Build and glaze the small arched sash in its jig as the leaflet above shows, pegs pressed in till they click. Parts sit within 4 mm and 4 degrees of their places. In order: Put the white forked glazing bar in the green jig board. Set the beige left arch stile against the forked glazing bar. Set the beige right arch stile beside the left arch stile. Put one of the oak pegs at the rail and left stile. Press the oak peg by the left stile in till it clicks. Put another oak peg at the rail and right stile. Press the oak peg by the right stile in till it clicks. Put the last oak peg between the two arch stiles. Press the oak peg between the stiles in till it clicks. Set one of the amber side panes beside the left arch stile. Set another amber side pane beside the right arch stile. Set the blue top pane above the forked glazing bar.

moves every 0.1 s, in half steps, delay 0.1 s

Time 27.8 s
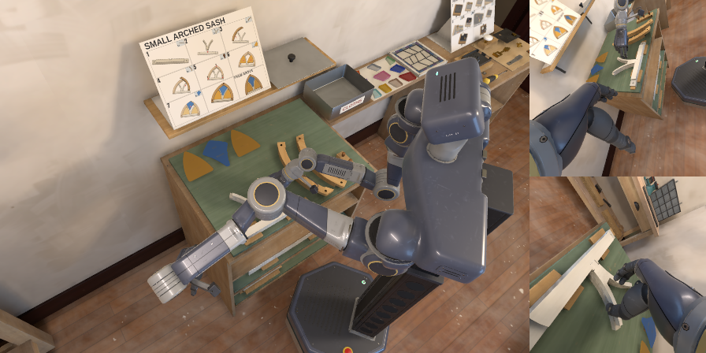C555 R522807443479595524421498438049t515515625i523579626m506579626r490540566l479539560e625770430 L468760343500600500473500404096t515512623i521394624m504394625r487393622l472396602e513691364

R566498576486504489500
R566498576488504488500
R566498576488504488500
R566498576486506489500
R568498575486506489500
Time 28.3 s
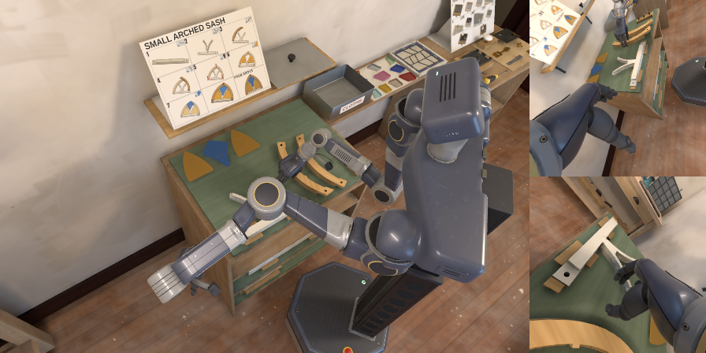C555 R541806463489598513419498441050t515514625i523580626m506579625r490540566l479539560e624770428 L468759343500600500473500404096t515512623i521394624m504394625r487393622l472396602e513691364

R568498575488504488500
R566500574489504490500e489500549
R560502567490504491500
R555506561492502492500
R547510551
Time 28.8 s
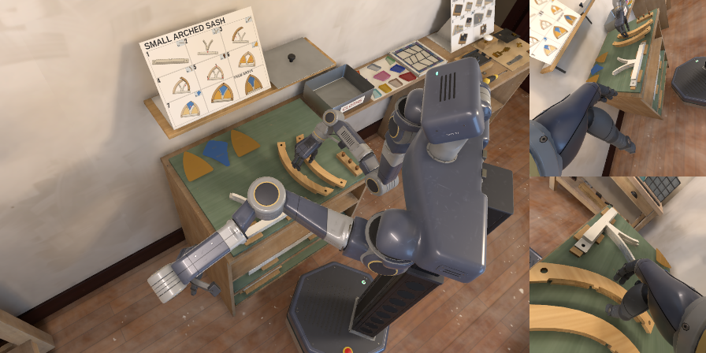C555 R559806482498600502416499445050t515514625i523580626m506579625r490540566l479539560e621770437 L468759343500600500473500404096t515512623i521394624m504394625r487393622l472396602e513691364

R540510541
R532508532
R521506522
hold
hold
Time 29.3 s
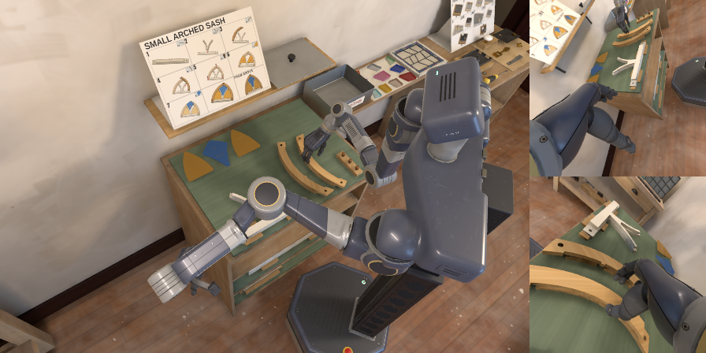C555 R568809493499600500416499445050t515514625i523580626m506579625r490540566l479539560e621769443 L468759343500600500473500404096t515512623i521394624m504394625r487393622l472396602e513691364

R501498497
hold
hold
hold
R502498499500502500500
R502502499
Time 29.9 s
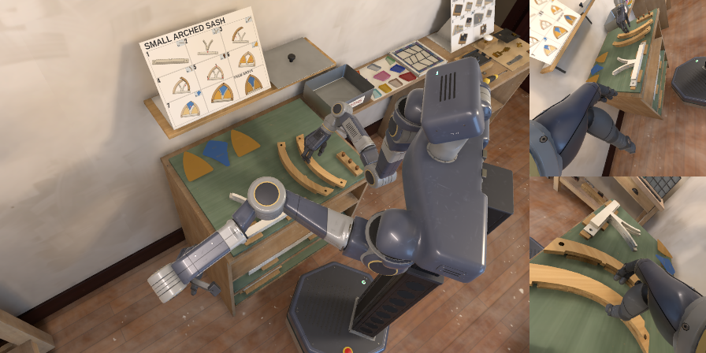C555 R569809493500600500416500445050t515514625i523580626m506579625r490540566l479539560e621769443 L468759343500600500473500404096t515512623i521394624m504394625r487393622l472396602e513691364

R501514497
R500526496
R501526497
R502524499
R502520499
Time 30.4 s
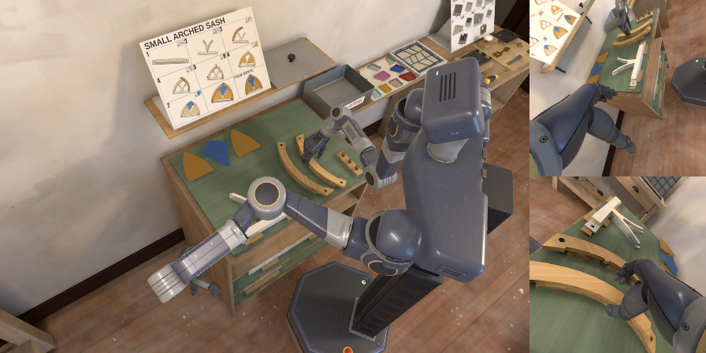C555 R568814493500600500416500446050t515514625i523580626m506579625r490540566l479539560e621770442 L468759343500600500473500404096t515512623i521394624m504394625r487393622l472396602e513691364

R502518499
R502510499
hold
hold
Rt501508500i498493500m498493500
Rt502514500i499493501m497493502
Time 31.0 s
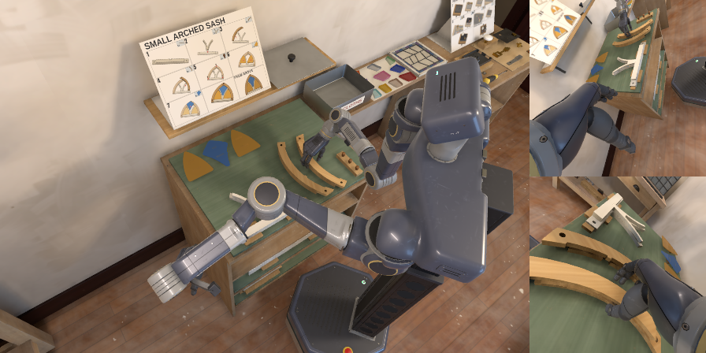C555 R568817492500600500416500446050t515514625i523579626m506579625r490540566l479539560e621770442 L468759343500600500473500404096t515512623i521394624m504394625r487393622l472396602e513691364

Ri499493501m497493502
Ri500493501m499492501
Rt500505500i499492501m500490500
Rt500506499i499491500m501489499
Rt500509498i499489498m501489498
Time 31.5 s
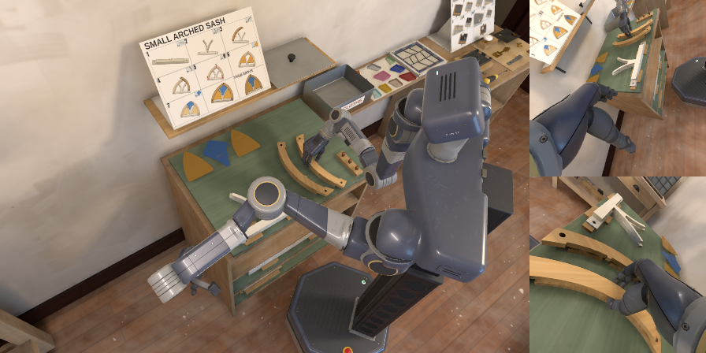C555 R568817492500600500416500446027t517526625i522569628m503568628r490540566l479539560e621770442 L468759343500600500473500404096t515512623i521394624m504394625r487393622l472396602e513691364

Rt501511497i499487497m501488497
Rt501514496
Rt500517496
Rt500520495m500491497
Rt500524494
R502498499
R502482499
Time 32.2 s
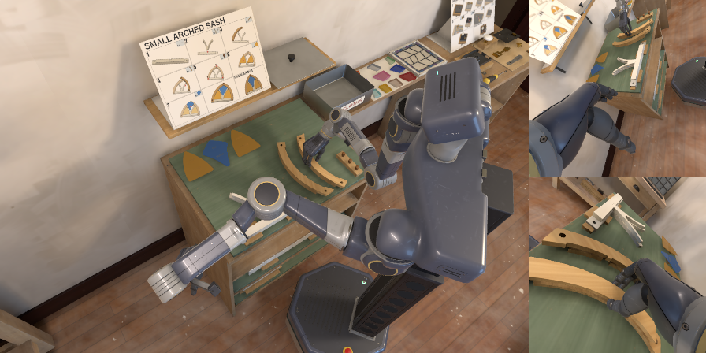C555 R568817492500600500416500446025t516525625i521565627m504565628r490540566l479539560e621770442 L468759343500600500473500404096t515512623i521394624m504394625r487393622l472396602e513691364

R502466499
R501456502
R502456499
R502460499
R502468499
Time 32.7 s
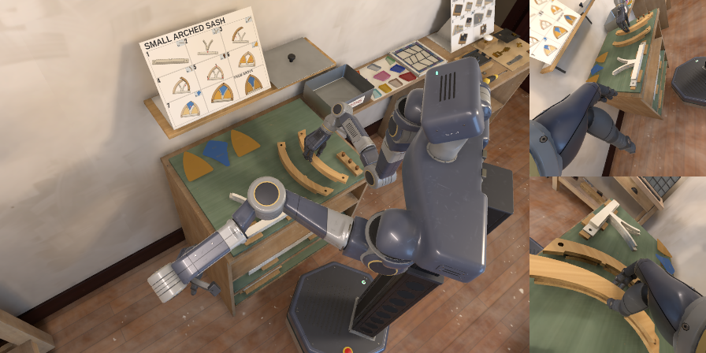C555 R569808493500600500416500446025t516525625i521566627m503565629r490540566l479539560e621769443 L468759343500600500473500404096t515512623i521394624m504394625r487393622l472396602e513691364

R502482499
hold
hold
R478498486500502500500
R453498468500506500500
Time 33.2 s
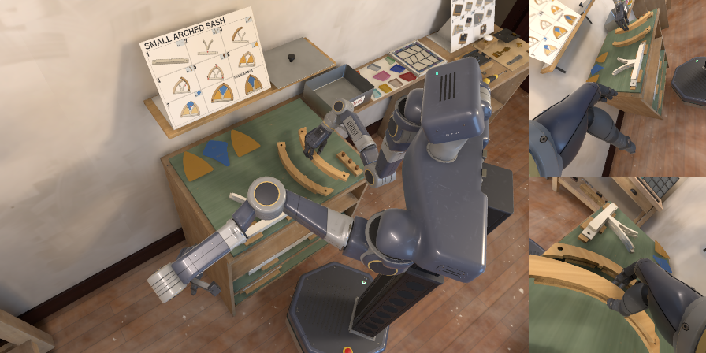C555 R568805493500600500416500446025t516525625i521566627m503565629r490540566l479539560e621769443 L468759343500600500473500404096t515512623i521394624m504394625r487393622l472396602e513691364

R432498456500510500500
R422498447500512500500
R417498445501514502500
R417496445503514501500
R417496445501512502500
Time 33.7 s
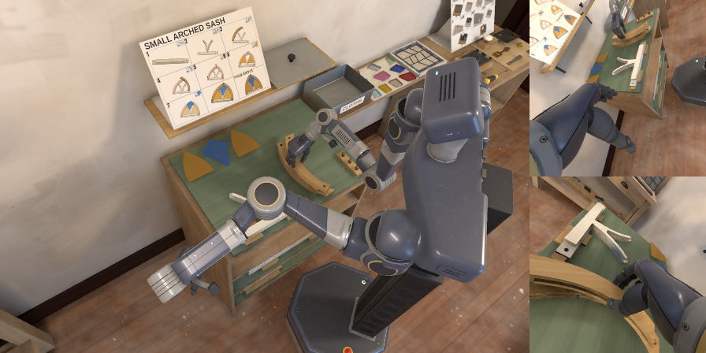C555 R547805480500600500410500455025t516525625i521566627m503565629r490540566l479539560e620770440 L468760343500600500473500404096t515512623i521394624m504394625r487393622l472396602e513691364

R417498445501512502500
R417498445501514502500
R416498448501514502500
R416496448501512502500e475492537
R417496445501512502500e467490539
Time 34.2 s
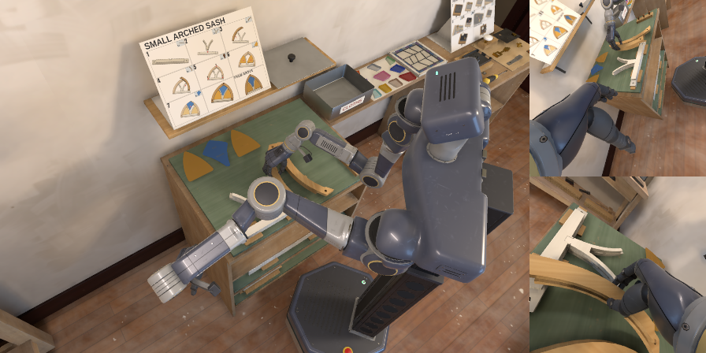C555 R524805465500600501406500466025t516525625i521566627m503565629r490540566l479539560e616769444 L468759343500600500473500404096t515512623i521394624m504394625r487393622l472396602e513691364

R417498447501514502500e457488537
R415498446501514502500
R416496448502514504500
R416496448502512504500
R416496448501512502500
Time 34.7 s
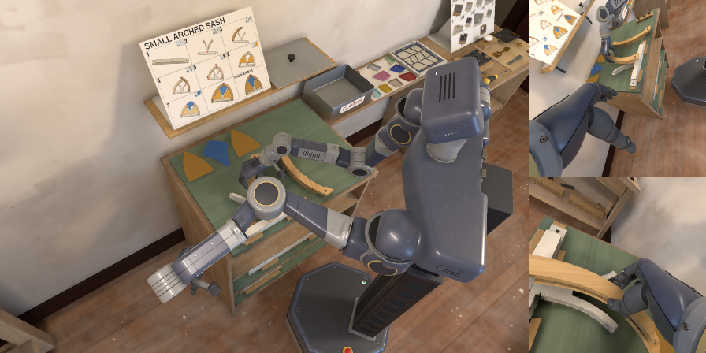C555 R500805450499600501402500478025t516526625i521566628m503565629r490540566l479539560e604765453 L468760343500600500473500404096t515512623i521394624m504394625r487393622l472396602e513691364

R416496448501514502500
R421498450501514502500
R430504457501512502500
R458516475
R485524491
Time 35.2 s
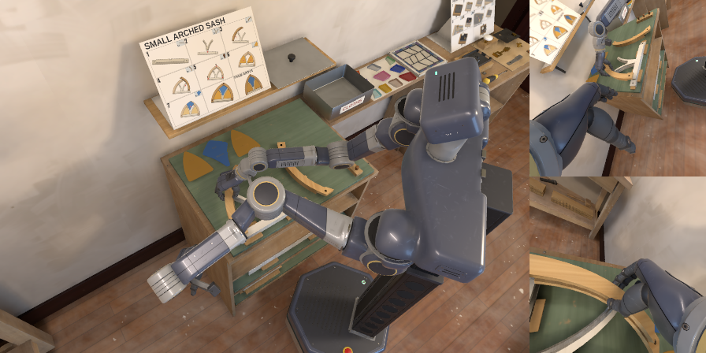C555 R478806437499600502401500489025t516526625i521566628m503565629r490540566l479539560e583757454 L468760343500600500473500404096t515512623i521394624m504394625r487393622l472396602e513691364

R498518501501502502500
R502504504
hold
hold
hold
R500498504494500501500
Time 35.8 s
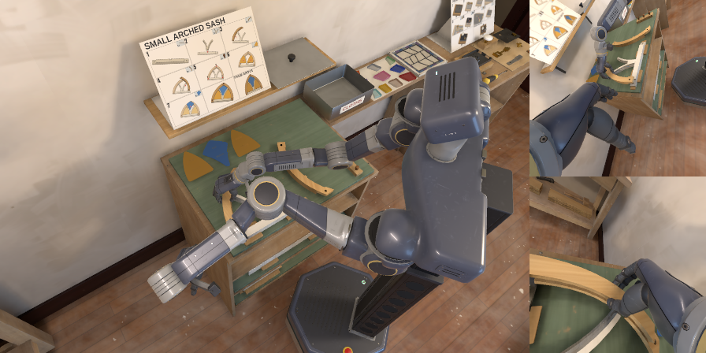C555 R477809437499600502401499490025t516526625i521566628m503565629r490540566l479539560e581756453 L468759343500600500473500404096t515512623i521394624m504394625r487393622l472396602e513691364

R496500511487500499500
R497506512487502499500
R500510509489502500500
hold
hold
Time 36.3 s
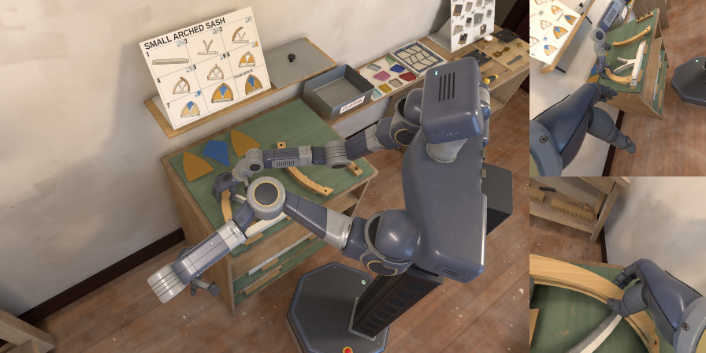C555 R476811438499600493400498491025t516526625i521566628m503565629r490540566l479539560e581756453 L468760343500600500473500404096t515512623i521394624m504394625r487393622l472396602e513691364

hold
hold
hold
R504500498
R504502498500498500500
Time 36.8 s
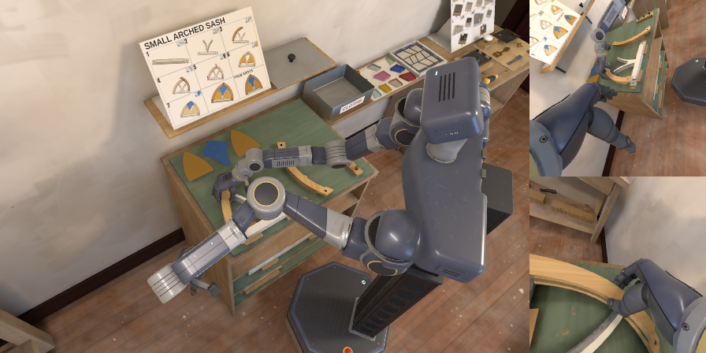C555 R476811438499600492400498491025t516526625i521566628m503565629r490540566l479539560e581756453 L468760343500600500473500404096t515512623i521394624m504394625r487393622l472396602e513691364

R504502498
R502500499
R502502499
hold
R504500498
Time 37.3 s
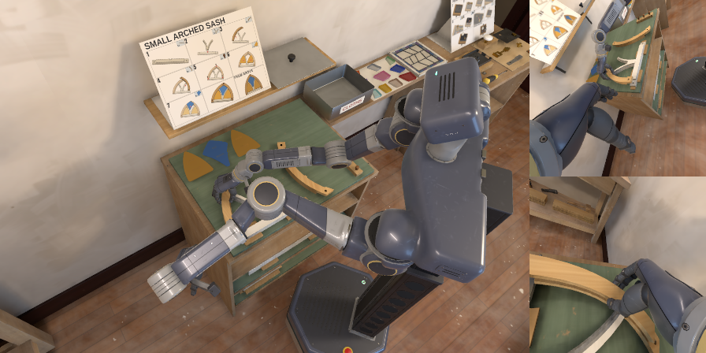C555 R476813438499600492401498490025t516526625i521566628m503565629r490540566l479539560e580756453 L468760343500600500473500404096t515512623i521394624m504394625r487393622l472396602e513691364

hold
R503500497
R503502497503500501500
R504506498507500501500
R503510497509500500500
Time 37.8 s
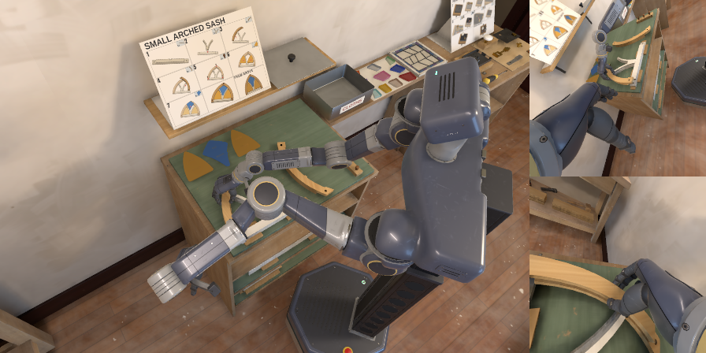C555 R476814437499600494401498490025t516526625i521566628m503565629r490540566l479539560e580756453 L468760343500600500473500404096t515512623i521394624m504394625r487393622l472396602e513691364

R503508497507500501500
R504506498507500501500
R507506497506500499500
R509506496504498500500
R507504497
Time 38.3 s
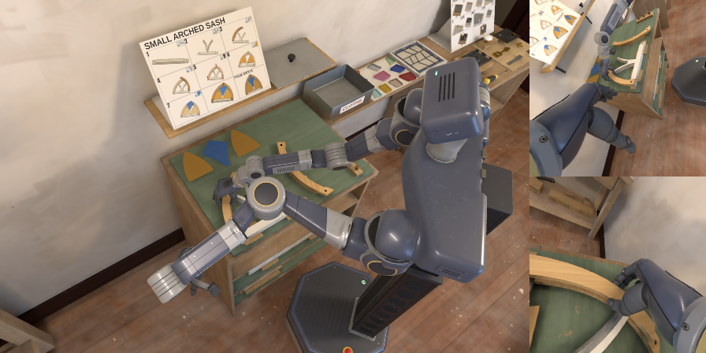C555 R477816437499600501401499489025t516526625i521566628m503565629r490540566l479539560e581756452 L468760343500600500473500404096t515512623i521394624m504394625r487393622l472396602e513691364

R504502500
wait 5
R503500501t498502500i500494499m500495499
Rt499500500i500499500m500499500
Rt500499500i500502500m500502500
R504500500t500499500i499503500m500503500
Rt500497499i499504499m500504499
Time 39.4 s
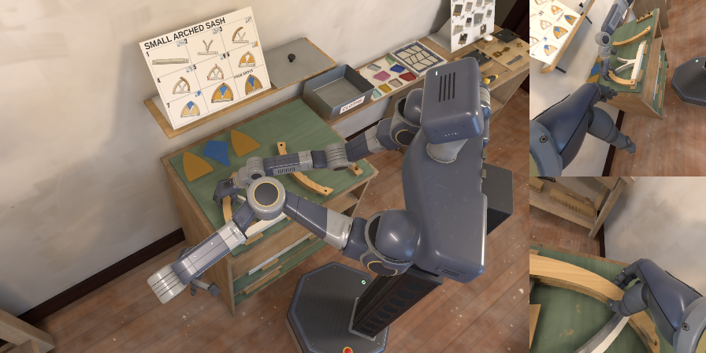C555 R477817436498600501401498489029t516523626i521568628m503567629r490540566l479539560e581757452 L468760343500600500473500404096t515512623i521394624m504394625r487393622l472396602e513691364

Rt500494499i499509498m500509498
Rt499487499i501513498m501514497
Rt499490500i502511499m502512498
Rt499495500i503506500m502506499
Ri502501500
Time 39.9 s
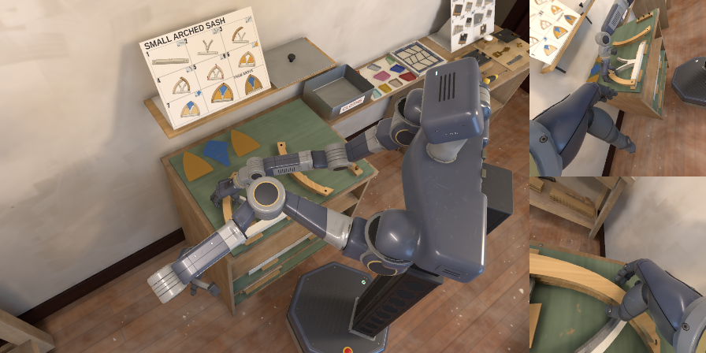C555 R477817436498600501401498489055t515512625i522581626m505582626r490540566l479539560e581757451 L468760343500600500473500404096t515512623i521394624m504394625r487393622l472396602e513691364

Rt500501500m501499500
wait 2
R503474501t500503499i500499499m501498499
R505452502t500509499i500496500m500496499r500500499l500500499
R524452514499496498500t500503500i500499500m500498500r500500501l501500500
R544462526497490497500t500499500i500499500
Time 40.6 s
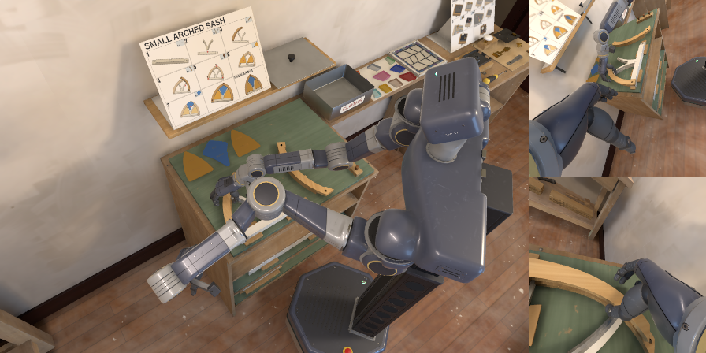C555 R477812437498600501401498489049t515516624i523580625m506579625r490540566l478539559e582757452 L468760343500600500473500404096t515512623i521394624m504394625r487393622l472396602e513691364

R566476541494484496500m500501500r500500501l500500501
R582492551491480495500
R588498555489478496500e561520519
R588498555489476496500
R587500553491476495500
